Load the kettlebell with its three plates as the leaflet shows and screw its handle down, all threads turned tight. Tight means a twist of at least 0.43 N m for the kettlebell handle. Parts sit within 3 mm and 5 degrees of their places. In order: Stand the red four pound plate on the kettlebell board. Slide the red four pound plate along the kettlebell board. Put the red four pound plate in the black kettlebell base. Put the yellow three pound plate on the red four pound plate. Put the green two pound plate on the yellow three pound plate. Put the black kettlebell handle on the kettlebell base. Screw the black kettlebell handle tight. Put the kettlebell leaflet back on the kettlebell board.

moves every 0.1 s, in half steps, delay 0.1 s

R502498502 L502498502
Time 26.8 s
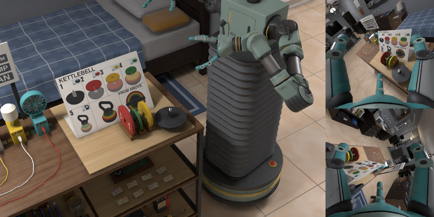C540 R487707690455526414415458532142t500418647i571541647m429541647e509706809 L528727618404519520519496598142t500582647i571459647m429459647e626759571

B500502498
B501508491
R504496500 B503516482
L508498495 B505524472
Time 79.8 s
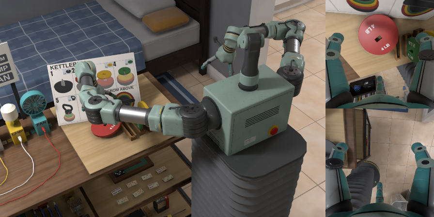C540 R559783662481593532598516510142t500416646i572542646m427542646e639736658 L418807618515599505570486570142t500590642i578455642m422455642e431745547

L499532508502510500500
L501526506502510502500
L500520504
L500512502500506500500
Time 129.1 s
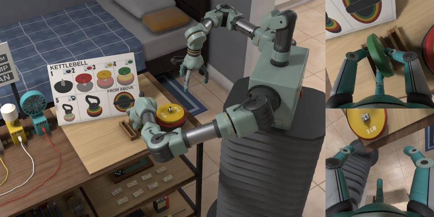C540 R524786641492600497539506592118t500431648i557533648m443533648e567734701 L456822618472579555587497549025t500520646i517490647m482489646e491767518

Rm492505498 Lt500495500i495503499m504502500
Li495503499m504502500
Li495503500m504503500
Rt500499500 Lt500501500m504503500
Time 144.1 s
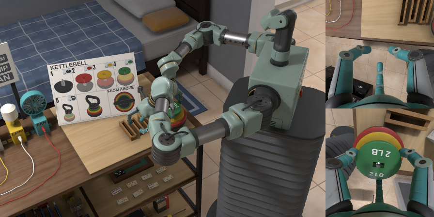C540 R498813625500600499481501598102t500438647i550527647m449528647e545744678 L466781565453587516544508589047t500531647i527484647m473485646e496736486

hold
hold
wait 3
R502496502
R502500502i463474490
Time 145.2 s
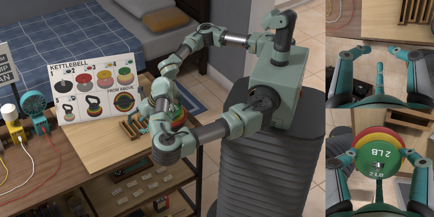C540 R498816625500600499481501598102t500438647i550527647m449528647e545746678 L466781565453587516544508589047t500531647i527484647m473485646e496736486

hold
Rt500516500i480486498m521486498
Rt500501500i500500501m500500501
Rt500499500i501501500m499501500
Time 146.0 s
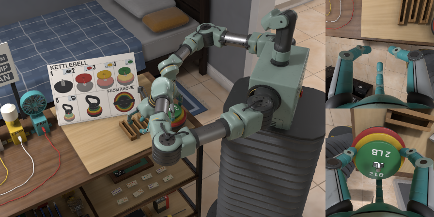C540 R498816625499600500481500598109t500434647i552528647m446530647e545746677 L466781565453587516544507589047t500531647i527484647m473485646e496736486

Rt500500499i507506499m495504499
Ri503503499m499502499
Ri501502499
R504492502t500501500i499500500m501501500
R504482502i499500500
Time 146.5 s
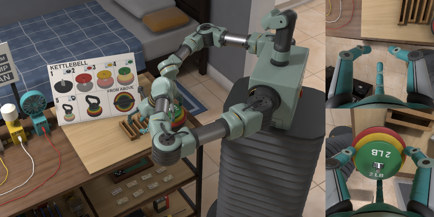C540 R498816625500600499481501598118t500433646i559534647m442533646e545747677 L466781565453587516544507589047t500531647i527484647m473485646e496736486

R505464508500500502500m501500500
R510446517502500504500i499499500
R516432537505500508500m501499500
R526428560507500513500
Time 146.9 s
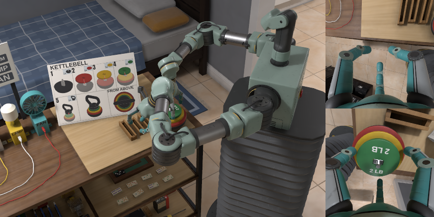C540 R498813626500600499481501598117t500434647i558534647m442534646e546744679 L466781565453587516544507589047t500531647i527484647m473485646e496736486

R535432581510500519500
R541440598512500523500
R544446608513500525500
R546448612515500525500
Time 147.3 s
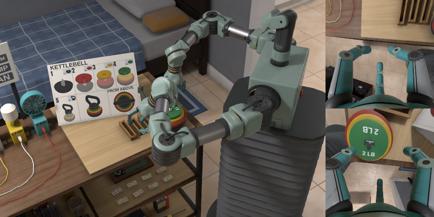C540 R502801638490599505481493598116t500434647i558533647m443533646e554735689 L466781565453587516544507589047t500531647i527484647m473485646e496736486

R546448612515500525500
R546448610515500525500e600476570
R546450612515500525500
R546450612515500525500
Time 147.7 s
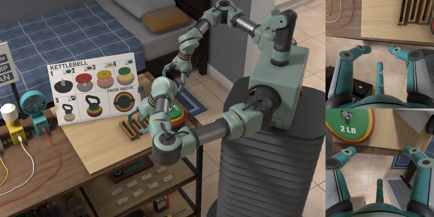C540 R508794654477597512483484597116t500434647i558533647m443533646e570729702 L466781565453587516544507589047t500531647i527484647m473485646e496736486

R544452608515500525500
R541456598512500523500
R535462579510502519500
R526472558507502513500
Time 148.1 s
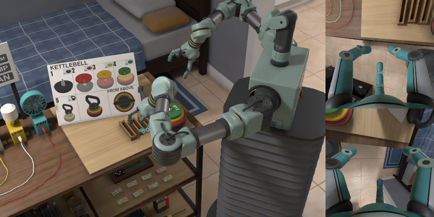C540 R514786672464591519485474596116t500434647i558533647m443533646e589727711 L466781565453587516544508589047t500531647i527484647m473485646e496736486

R516480537505502508500
R508490517504500504500
hold
hold
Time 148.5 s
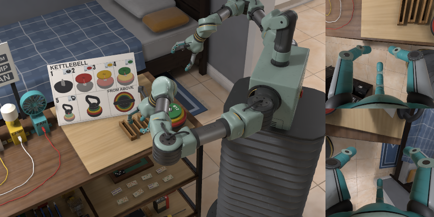C540 R518781683457587523488469594116t500434647i558533647m443533646e598727714 L466781565453587516544508589047t500531647i527484647m473485646e496736486

R502498498500500500500
hold
hold
B499497505
B498491513
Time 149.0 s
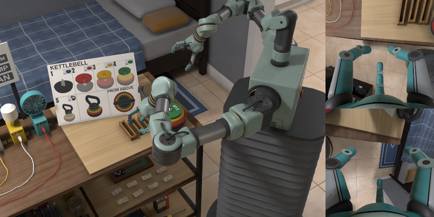C540 R518781683457587523488469594116t500434647i558533647m443533646e598727714 L466781565453587516544508589047t500531647i527484647m473485646e496736486

B497483523
B497476532
B496470541
B495463550
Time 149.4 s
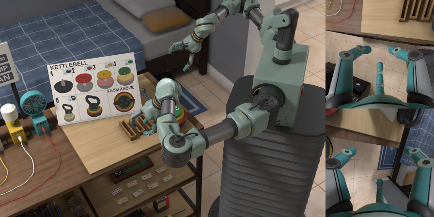C540 R515781682455587521482469593116t500434647i558533647m443533646e593727719 L471781561452587513538507592047t500531647i527484647m473485646e504736485

B494457558
B493452566
B493448572
B493444578
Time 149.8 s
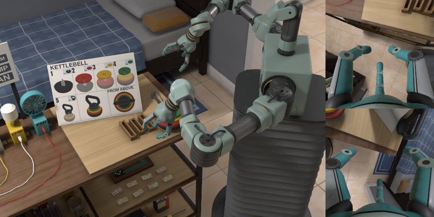C540 R508781681453587514469469590116t500434647i558533647m443533646e579727729 L481781555450587506525508597047t500531647i527484647m473485646e527736484

B494440582
B493437586
B493435588
B493434590
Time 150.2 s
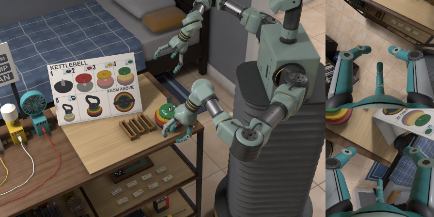C540 R496781675451587502447469579116t500434647i558533647m443533646e556727739 L502781547450587493499507600047t500531647i527484647m473485646e560736489

B493434590
B493435589
B493437586
B493439583
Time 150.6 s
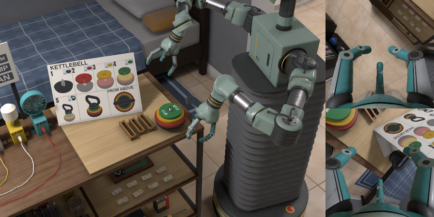C540 R487781668452587489429469564116t500434647i558533647m443533646e529727744 L524781546453587481475508597047t500531647i527484647m473485646e595736503

B493443579
B494446574
B494451568
B494455561
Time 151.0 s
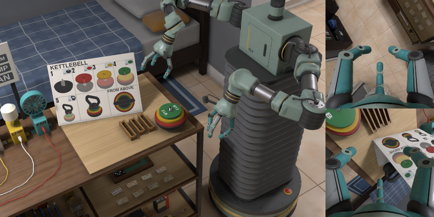C540 R480781660455587479417469547116t500434647i558533647m443533646e505727743 L543781548459587472455508589047t500531647i527484647m473485646e622736522

B494461553
B495467545
B496475536
B497482526
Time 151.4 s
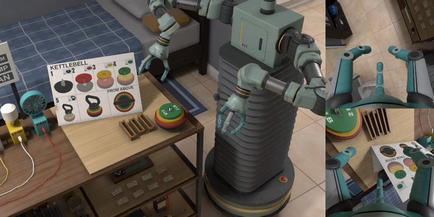C540 R476782655459587474412469536116t500434647i558533647m443533646e488727739 L553781552463587466444508582047t500531647i527484647m473485646e638736539

B498488516
hold
hold
hold
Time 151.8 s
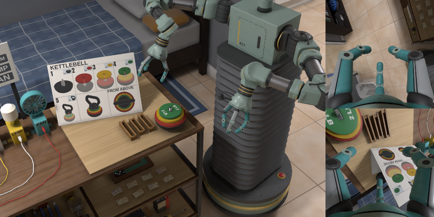C540 R475781652460587472410469531116t500434647i558533647m443533646e482727737 L558781553465587465439508579047t500531647i527484647m473485646e643736545

hold
hold
hold
R501498514500504498500t500505500i495498500m505497500
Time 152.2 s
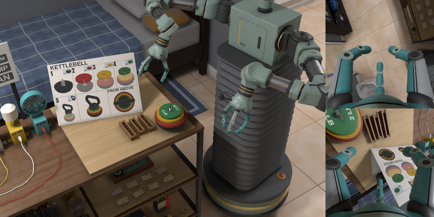C540 R476781652460587472410469531116t500434647i558533647m443533646e482727737 L558781553465587465439508579047t500531647i527484647m473485646e642736545

R501496526499506494500t500511500i489494500m511493500
R500496552499514488500t500511500m511493500
R500494574500520482500t500508500i490494500m511494500
R499496601500528478500t500505500i496497500m505497500
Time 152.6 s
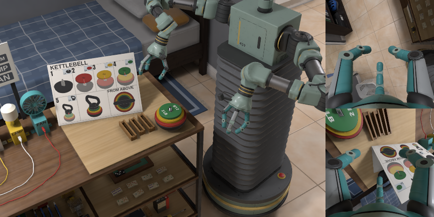C540 R476781657462589473411472535094t500444647i548528647m453527646e483727741 L558781553465587465440508579047t500531647i527484647m473485646e642736545

R498494615501532474500t500504500i496497500m505497500
R497496625501536474500t500505500i496497500
R497494627503538472500t500498500i495497500m505497500
R497496627503538474500t500511499i480489497m518490497
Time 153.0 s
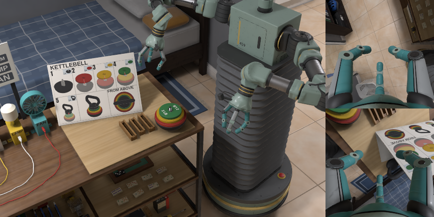C540 R475781675471593480416485551082t500450647i543524647m458524646e488729756 L558781553465587465440508579047t500531647i527484647m473485646e642736545

R497494625505538473500t500503500i496498500m504498500
R497496625507538475500t500515498i488493497m511494497
R497496625507538475500t500498500i509505501m491505501
R499496627507540475500
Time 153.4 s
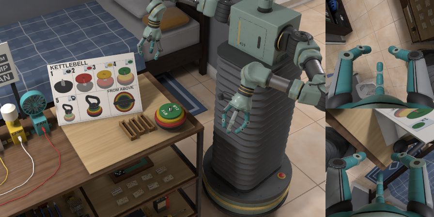C540 R474781696482597487427495568059t500459646i531518645m469518645e496732772 L558781553465587465440508579047t500531647i527484647m473485646e642736545

R497496625510540477500
R495496619510538479500
R489498608512536481500
R474504579510530483500
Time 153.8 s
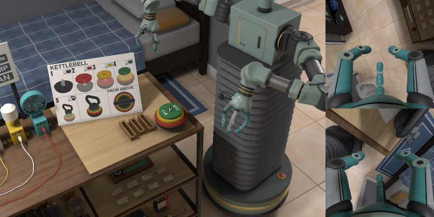C540 R474781717493600495444500583077t500453646i540523646m460523646e505736783 L558781553465587465440508579047t500531647i527484647m473485646e642736545

R455512547509524487500
R430522503
R410528469504508498500
R396534447
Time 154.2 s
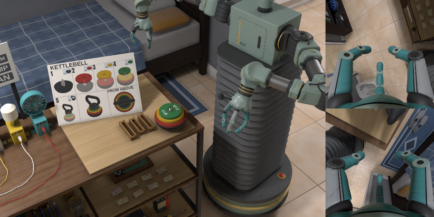C540 R466783725500600499455501589077t500453646i540523646m460523646e506737784 L558781553465587465439508579047t500531647i527484647m473485646e642736545

R391536437e430478407
R391536435
R393534435
R401530438
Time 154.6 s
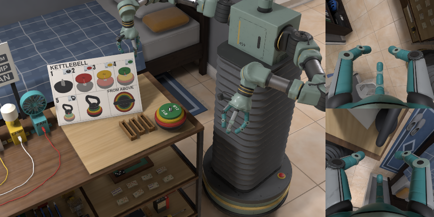C540 R447790715501600500456500590077t500453646i540523646m460523646e495734770 L557781553465587465440508579047t500531647i527484647m473485646e642736545

R412528445
R431520457
R453514471
R476506484
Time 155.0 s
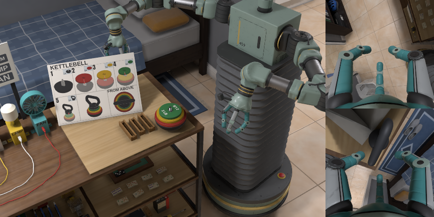C540 R434794706501600500456500590077t500453646i540523646m460523646e487733754 L557781553465587465440508579047t500531647i527484647m473485646e642736545

hold
hold
hold
hold
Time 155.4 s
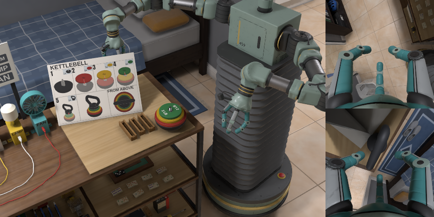C540 R431795704500600500456500590077t500453646i540523646m460523646e485734750 L558781553465587465440508579047t500531647i527484647m473485646e642736545

hold
hold
hold
R504496498
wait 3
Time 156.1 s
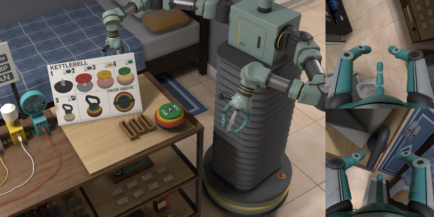C540 R431795704500600500456500590077t500453646i540523646m460523646e485734750 L558781553465587465440508579047t500531647i527484647m473485646e642736545

hold
R504502500500496500500
R506512497500492500500
R508530495500486500500
R508548495502486500500
R506560497500488500500
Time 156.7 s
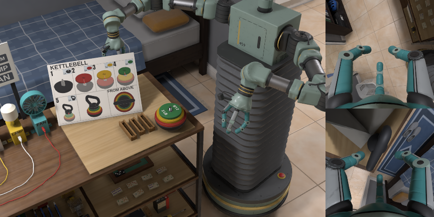C540 R431797704500600500454500589077t500453646i540523646m460523646e485734750 L558781553465587465440508579047t500531647i527484647m473485646e642736545

R504564500
R504554500500498500500
R504538500
R504520500
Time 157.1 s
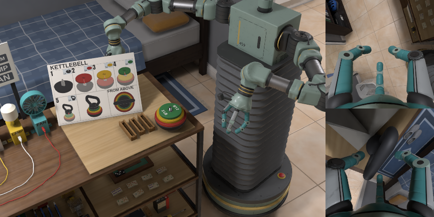C540 R431808703500600500448500585077t500453646i540523646m460523646e485739749 L558781553465587465440508579047t500531647i527484647m473485646e642736545

hold
hold
hold
Rt500504500i496498500m504498500
Rt500505500
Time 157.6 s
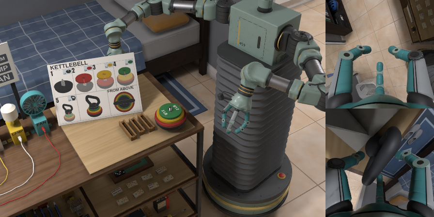C540 R431811703500600500448500586077t500453646i540523646m460523646e485740749 L558781553465587465440508579047t500531647i527484647m473485646e642736545

Ri496498500m504498500
Rt500505500i496498500m504498500
Rt500504500i496498500m504498500
Rt500504500i496498500m504498500
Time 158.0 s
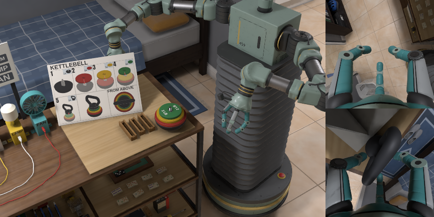C540 R431811703500600500448500586068t500458646i536521647m464521646e485740749 L558781553465587465440508579047t500531647i527484647m473485646e642736545

Rt500504500i496498500m504498500
Rt500504500i496497500m504498500
Rt500504500i496497500m504498500
Rt500504500i496497500m504498500
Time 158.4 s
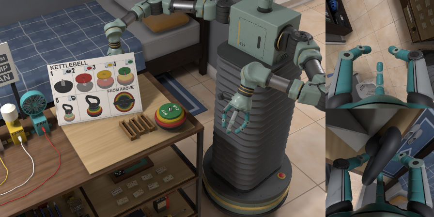C540 R431811703500600500448500586056t500464646i531518647m469518646e485740749 L558781553465587465440508579047t500531647i527484647m473485646e642736545

Rt500504500i496498500m504498500
Rt500504500i496498500m503498500
Rt500504500i496498500m503497500
Rt500504500i496498500m503498500
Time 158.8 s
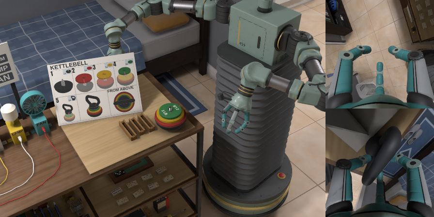C540 R431811703500600500448500586046t500469646i527515647m473516646e485740749 L558781553465587465440508579047t500531647i527484647m473485646e642736545

Rt500504500i496498500m503498500
Rt500504500i496498500m504498500
Rt500504500i496498500
Rt500504500i496498500m504498500
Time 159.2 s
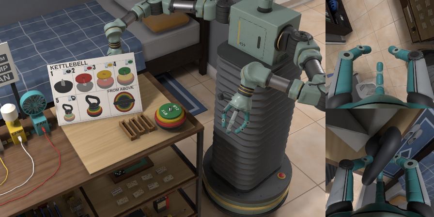C540 R431811703500600500448500586037t500474646i523513647m476514646e485740749 L558781553465587465440508579047t500531647i527484647m473485646e642736545

Rt500504500i496498500m504498500
Rt500504500i496498500
Rt500504500i496497500m504498500
Rt500499500i496497500m504498500
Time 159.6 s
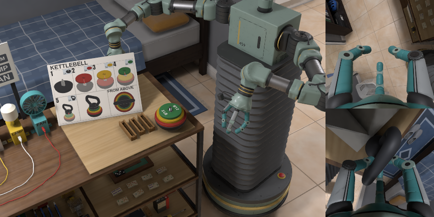C540 R431811703500600500448500586027t500479646i518510647m481511646e485740749 L558781553465587465440508579047t500531647i527484647m473485646e642736545

Ri496497500m504498500
Ri495498500m504498500
Ri495498500m504498500
Ri495498500m504498500
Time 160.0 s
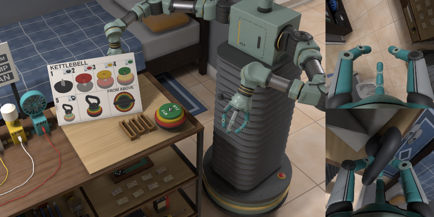C540 R431811703500600500448500586021t500478646i514508647m485509646e485740749 L558781553465587465440508579047t500531647i527484647m473485646e642736545

Ri495497500m504497500
Ri495497500m504497500
Ri495497500m504497500
Ri495497499m504498500
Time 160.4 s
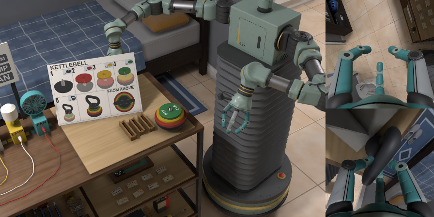C540 R431811703500600500448500586013t500477646i508505647m490506647e485740749 L558781553465587465440508579047t500531647i527484647m473485646e642736545

Ri496497499m504498500
Rm505497500
Ri498498499m502499499
Rt500512496i484490489m515491490
Rt500523489i471483476m527484477
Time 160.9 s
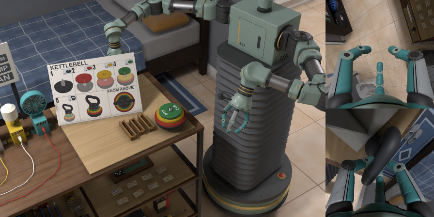C540 R431811703500600500448500586010t500477646i506504648m493504648e485740749 L557781553465587465440508579047t500531647i527484647m473485646e642736545

Rt500529483i464479464m534481466
Ri465481465m533482468
hold
Ri466482467
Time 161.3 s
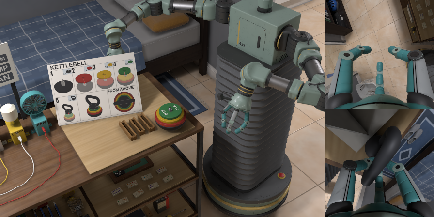C540 R431811703500600500448500586002t500482645i504500645m494501645e485740749 L557781553465587465440508579047t500531647i527484647m473485646e642736545

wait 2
R504488500
R504484500
R504476500
R504468500
R504464500
R504462498
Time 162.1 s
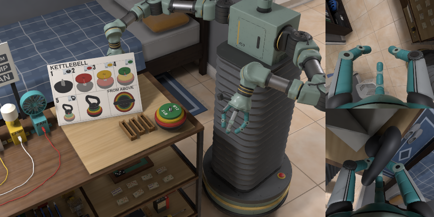C540 R431811704501600501448499586003t500481645i504500646m495501645e485740749 L557781553465587465440508579047t500531647i527484647m473485646e643736545

R506466497
R506458497
hold
hold
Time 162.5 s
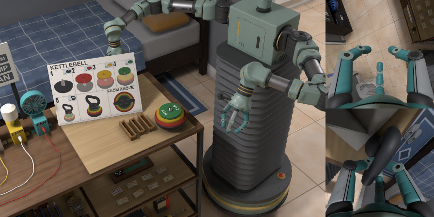C540 R431809703500600501448499586003t500481645i504500646m495501645e485739750 L557781553465587465440508579047t500531647i527484647m473485646e643736545

hold
R506482499
R506478499
R508472499498500500500
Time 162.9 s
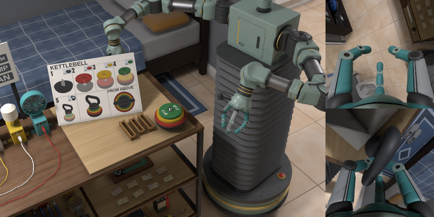C540 R431807703500600501448499586003t500481645i504500646m495501645e485738750 L557781553465587465440508579047t500531647i527484647m473485646e643736545

R512462503
R523452510
R538440518
R557430528498500498500
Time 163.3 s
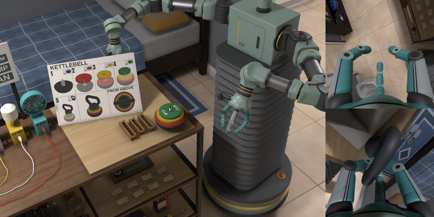C540 R431805704500600501448500586003t500481645i504500646m495501645e486737751 L557781553465587465440508579047t500531647i527484647m473485646e643736545

R578424538
R597422546
R612424546
R621428543500498500500
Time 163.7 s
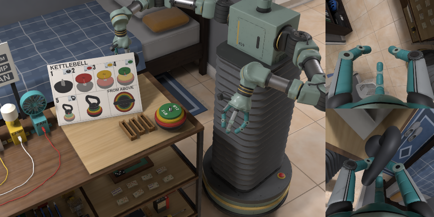C540 R442796710500600500448500586003t500481645i504500646m495501645e491734762 L557781553465587465440508579047t500531647i527484647m473485646e643736545

R626430531500496498500
R626434515500492498500
R624438493498490498500
R620444471498486498500
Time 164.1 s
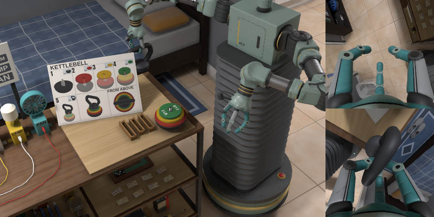C540 R461787716500600500447500585003t500481645i504501646m495501645e499734776 L557781553465587465439508579047t500531647i527484647m473485646e643736545

R613450448500484498500
R605456424500480498500
R595462405500478498500
R585468392500478498500e445466417
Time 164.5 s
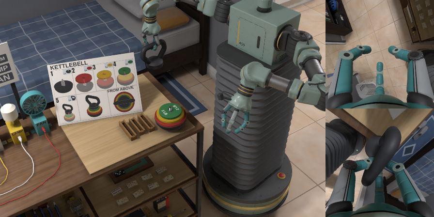C540 R480781710500600500440500580003t500481645i504501646m495501645e500733776 L557781553465587465440508579047t500531647i527484647m473485646e643736545

R576472385498478498500e441466398
R566476380498478498500e441466380
R553476376498478498500e444468369
R540478369498478498500e449472359
